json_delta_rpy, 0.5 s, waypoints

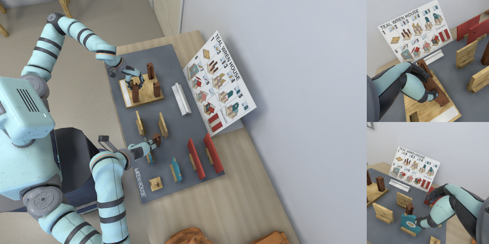R 458 -142 277, 4 45 -89, 100 -8 0, 48, tips 13 9 104, 18 70 105, 4 70 105. L 507 171 147, -12 -38 -92, -99 1 12, 24, tips 12 -20 104, 18 -57 105, 3 -57 105. Base. Camera 463 -379 1044, 20 33 -92, 94 -34 9

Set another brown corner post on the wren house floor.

{"right": {"position": {"x": 0.1, "y": 0.0, "z": -0.1}, "thumb": {"thumb_x": 0.1, "thumb_y": -0.1, "thumb_z": 0.4}, "index": {"index_x": 0.0, "index_y": 0.2, "index_z": 0.0}, "middle": {"middle_x": 0.0, "middle_y": -0.4, "middle_z": -0.7}}, "left": {"position": {"x": 5.5, "y": 6.5, "z": -7.6}, "rotation": {"roll": 0.4, "pitch": -0.2, "yaw": 0.0}, "grip": 0.11, "thumb": {"thumb_x": 0.0, "thumb_y": -6.9, "thumb_z": -1.2}, "index": {"index_x": -0.5, "index_y": 3.8, "index_z": -1.0}, "middle": {"middle_x": 0.1, "middle_y": 2.1, "middle_z": -0.5}}, "base": {"forward": -0.2, "left": 0.1, "turn_left": 0.0}}
